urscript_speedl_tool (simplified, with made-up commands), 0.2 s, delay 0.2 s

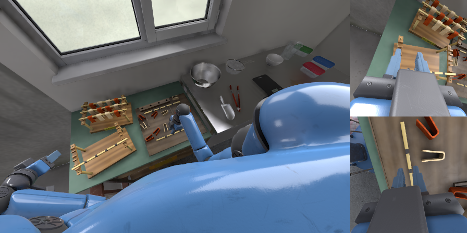R -22 745 323, -29 95 -12, -40 0 92, 21. L -547 537 106, -28 70 66, 85 -14 50, 34. Base. Camera 827, 0 86 51, 100 0 0

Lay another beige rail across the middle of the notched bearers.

right: speedl(in_tool([-0.002, 0.002, -0.002, 0.00, 0.00, 0.00]), a=5)
right: rq_move(198)
left: speedl(in_tool([0.000, 0.000, 0.000, 0.00, 0.00, 0.00]), a=5)
left: rq_move(163)
set_base([0.000, 0.000, 0.00])
